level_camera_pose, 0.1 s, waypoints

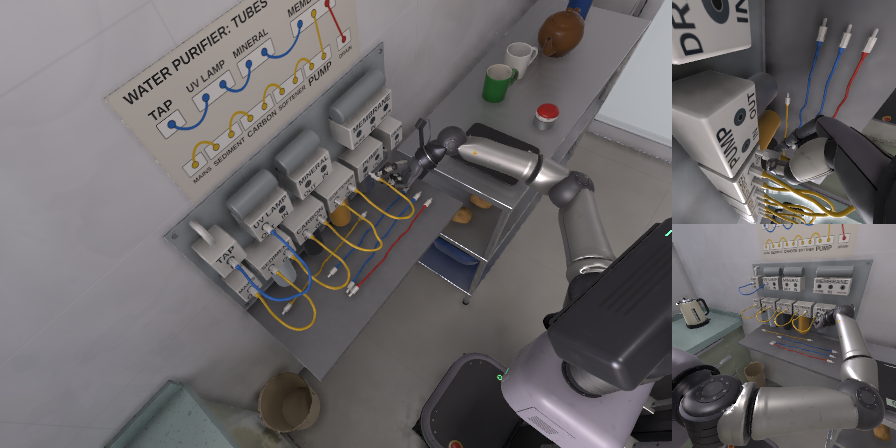R -1 789 613, -99 -4 -14, -3 100 -8, 3, tips 13 28 104, 14 49 105, 6 38 53, -8 35 47. Base. Camera 1786, -13 85 51, 99 15 0
R500697403401496486497600492003t500500500i500500500m500500500r500500500 B500500500

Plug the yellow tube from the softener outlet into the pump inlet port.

R499697405401496487497600491000t501513495i502488495r500499501
